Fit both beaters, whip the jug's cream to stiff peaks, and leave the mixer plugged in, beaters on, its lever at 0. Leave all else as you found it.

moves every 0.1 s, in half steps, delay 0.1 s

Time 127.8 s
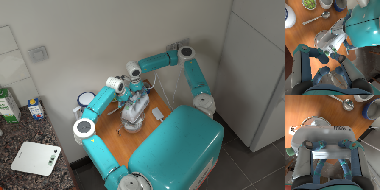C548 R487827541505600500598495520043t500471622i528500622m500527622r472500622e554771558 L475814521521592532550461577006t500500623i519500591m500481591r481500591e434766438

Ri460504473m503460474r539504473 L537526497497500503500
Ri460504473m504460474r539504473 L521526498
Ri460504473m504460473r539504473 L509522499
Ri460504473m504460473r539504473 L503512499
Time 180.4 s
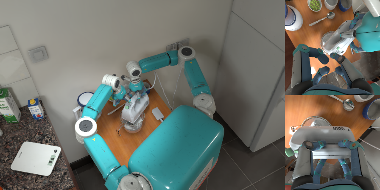C548 R487827541505600500598496520044t500470622i528500623m500527622r472500621e554771558 L468813523518594529554466577006t500500624i519500591m500481591r481500591e434766438

Rt499523490i462507474m495460472r540507471
Rt499523490i462507474m495460472r540507471
Rt499523490i462507474m495460472r540507471
Ri462507474m495460472r540507471
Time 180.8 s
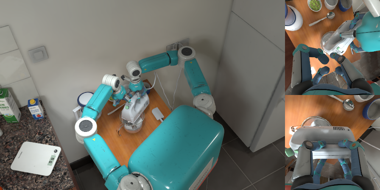C548 R487827541505600500598496520044t500470622i528500623m500527622r472500621e554771558 L468813523518594529554466577006t500500624i519500591m500481591r481500591e434766438

Ri462507474m495460472r540507472
Rt499523491i462507474m495460472r540507472
Rt499523491i462507474m495460472r540507472
Ri462507474m495460472r540507471
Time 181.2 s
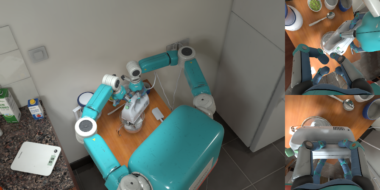C548 R487827541505600500598496520044t500470622i528500623m500527622r472500621e554771558 L468813523518594529554466577006t500500624i519500591m500481591r481500591e434766438

Rt499523490i462507474m495460472r540507471
Rt499523490i462507474m495460472r540507471
Rt499523490i462507474m495460472r540507471
Ri462507474m495460472r540507472
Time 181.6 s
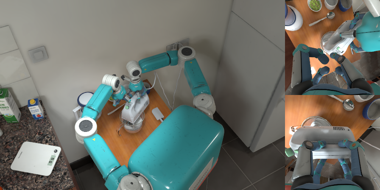C548 R487827541505600500598496520044t500470622i528500623m500527622r472500621e554771558 L468813523518594529554466577006t500500624i519500591m500481591r481500591e434766438

Ri462507474m495460472r540507472
Rt499523491i462507474m495460472r540507472
Rt499523491i462507474m495460472r540507472
Ri462507474m495460472r540507472
